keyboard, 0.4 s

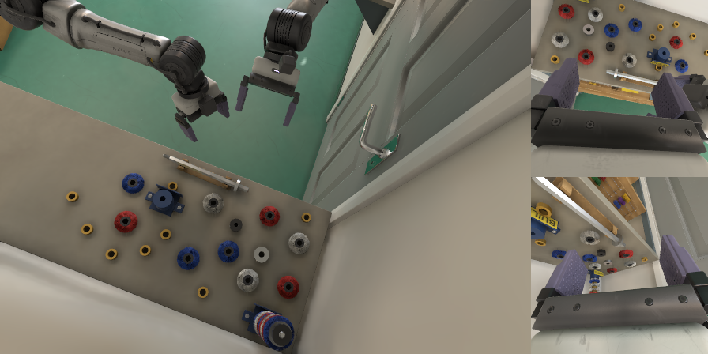R -52 690 395, 25 93 -26, 71 0 70, 94. L 74 575 361, -23 55 -81, -96 0 27, 94. Base. Camera 841, 13 93 35, 99 -13 0

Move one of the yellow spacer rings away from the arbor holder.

B 98 -16 4.0
